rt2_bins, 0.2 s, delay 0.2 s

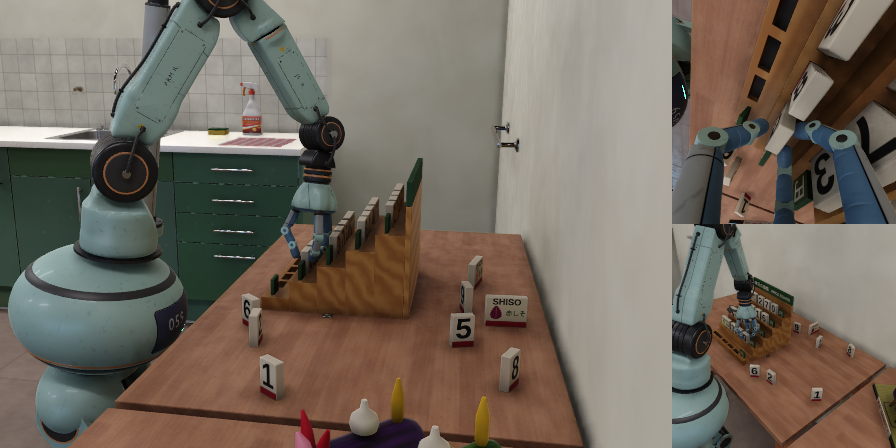R 300 157 921, -7 -17 -98, 100 -6 -6, 29, tips 0 -28 146, 16 10 145, -17 11 146. Base. Camera 613 -1229 1333, -18 96 -24, 98 18 0

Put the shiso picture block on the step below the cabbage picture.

0 126 117 151 131 125 117 175 128 128 128 128 128 128 128 128 128 128 128 128
